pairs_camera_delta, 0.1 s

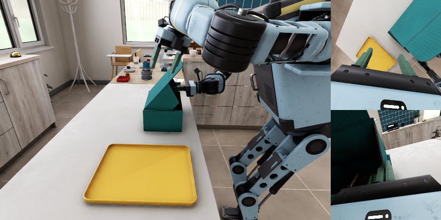R 33 -113 983, -100 4 4, 2 -40 91, 2. L -9 -154 674, -35 85 40, 84 10 53, 72. Base. Camera 430, 1 -91 -42

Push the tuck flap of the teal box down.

R: position x=+0 y=+2 z=+1 rotation rx=-0.2 ry=+0.1 rz=-0.8 grip=-2 | L: position x=+1 y=-26 z=+37 rotation rx=-3.2 ry=+7.6 rz=+4.2 | base forward=+0 left=+0 turn_left=+0.0
